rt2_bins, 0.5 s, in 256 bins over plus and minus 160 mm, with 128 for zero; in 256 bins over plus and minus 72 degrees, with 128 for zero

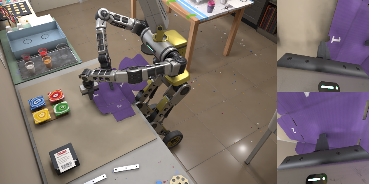R 399 -16 25, 0 46 -89, 0 -89 -46, 0. L 560 21 43, 1 -7 -100, -100 1 -1, 0. Base. Camera 783 1088 1196, -33 -61 -72, -88 47 0

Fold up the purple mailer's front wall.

0 128 128 128 128 128 128 255 111 130 147 116 128 128 255 128 128 128
